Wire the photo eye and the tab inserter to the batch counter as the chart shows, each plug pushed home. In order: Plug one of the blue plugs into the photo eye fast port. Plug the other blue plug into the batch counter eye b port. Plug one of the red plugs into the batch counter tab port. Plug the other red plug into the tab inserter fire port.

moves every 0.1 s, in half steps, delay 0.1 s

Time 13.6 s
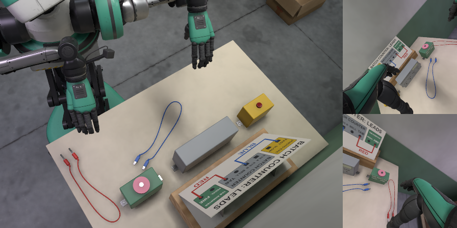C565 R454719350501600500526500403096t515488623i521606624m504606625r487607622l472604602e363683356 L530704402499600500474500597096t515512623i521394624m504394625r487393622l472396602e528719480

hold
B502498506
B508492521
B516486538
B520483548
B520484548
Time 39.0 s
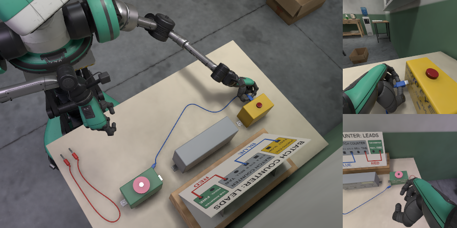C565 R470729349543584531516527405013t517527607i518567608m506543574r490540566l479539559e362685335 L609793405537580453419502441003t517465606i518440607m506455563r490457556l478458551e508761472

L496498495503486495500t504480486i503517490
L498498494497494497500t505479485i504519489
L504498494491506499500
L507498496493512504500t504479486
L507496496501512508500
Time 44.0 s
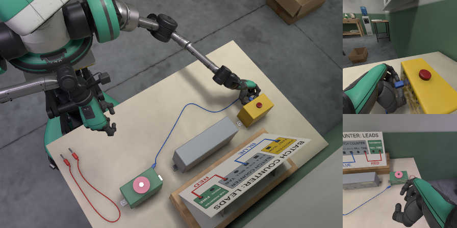C565 R470729349543584531516527405013t517527607i518567608m506543574r490540566l479539559e362685335 L610790402536580452419502441011t517471606i517433608m506457569r490459560l478460554e510759471

L473448540500514500500m500499505r500500504
L463446559500522500500m500499504r500499503l501500504
L456444569500526500500r500500502
L459450566502526499500l500500501
L468462551502520499500
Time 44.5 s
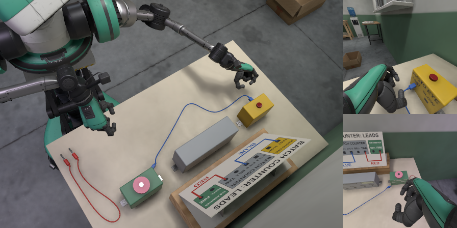C565 R470729349543584531516527405013t517527607i518567608m506543574r490540566l479539559e362685335 L601778415528580447410502455013t517473606i517433607m506457574r490459565l479461559e503758484

L480476530500512500500r500500501
L494490513
hold
hold
hold
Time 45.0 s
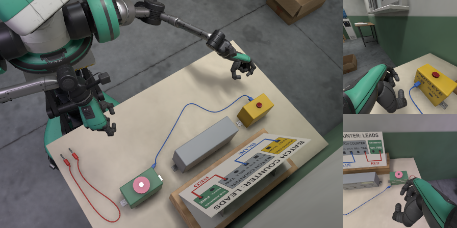C565 R470729349543584531516527405013t517527607i518567608m506543574r490540566l479539559e362685335 L597774420524580445407502463013t517473606i517433607m506457574r490460566l478461559e497758490

B499497504
B498488516
B497476532
B496465547
B495457558
L493494498 B494451565
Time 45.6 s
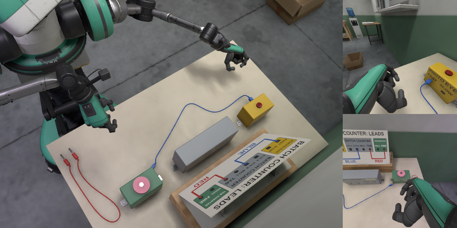C565 R469729353540585535524527407013t517527607i518567608m506543574r490540566l479539559e362685329 L590774435528580447411501455013t517473606i517433607m506457574r490460566l478461559e483758496

B494450568
B495452566
B495457559
B495465547
B497477531
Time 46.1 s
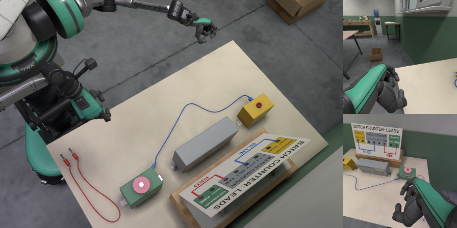C565 R462729362531584544545527415013t517527607i518567608m506543574r490540566l479539559e365685314 L559773470540580456424502435013t517473606i517433607m506457574r490460566l478461559e443758504

L503504503501500502500 B499489515
hold
hold
hold
hold
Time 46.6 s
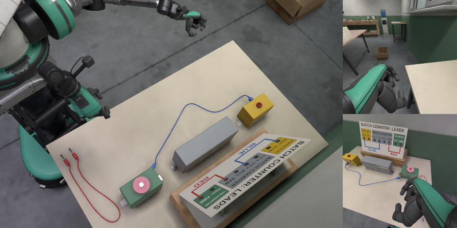C565 R461729364528585545550527418013t517527607i518567608m506543574r490540566l479539559e366685310 L552774478542580458428501430013t517473606i517433607m506457574r490460566l478461559e433758505

hold
hold
hold
hold
L500498500
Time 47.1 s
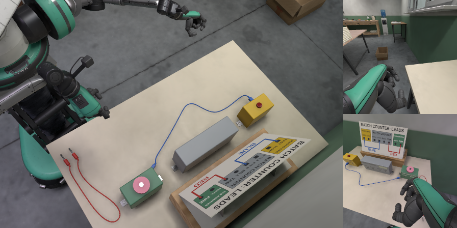C565 R460729364529584545550527418013t517527607i518567608m506543574r490540566l479539559e366685310 L551774477542580458428502430013t517473606i517433607m506457574r490460566l478461559e433758505

L497498499
L492496484500504500500
L488496464501510502500
L480492439503516501500
L473488418503522501500
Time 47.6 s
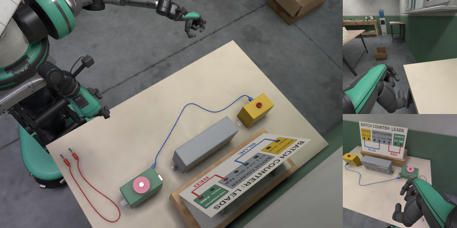C565 R460729364529584545550527418013t517527607i518567608m506543574r490540566l479539559e366685310 L550773474540581457426501433013t517473606i517433607m506457574r490460566l478461559e433758505

L467486401503528501500e508490504
L466484391503530503500e516484505
L463484388503530503500e523484501
L462484386503532503500e529484499
L464484385501532504500e537480496
